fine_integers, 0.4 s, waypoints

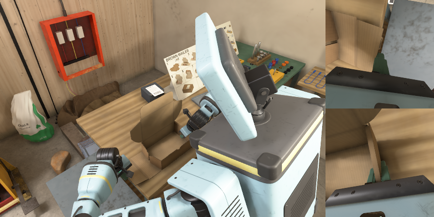R 437 -134 871, 46 -1 -89, -3 -100 0, 9. L 446 255 872, 2 -26 -97, 3 97 -26, 0. Base. Camera -103 518 1760, 57 -52 -64, -69 -73 -1
43699,-13421,87084,30491,-436,7370,936,44577,25471,87186,388,30892,-4032,0,0,0,0

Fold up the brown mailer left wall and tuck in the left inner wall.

43689,-13695,85893,30493,-457,7294,831,44271,23695,89686,219,30366,-5517,35,11,6,6
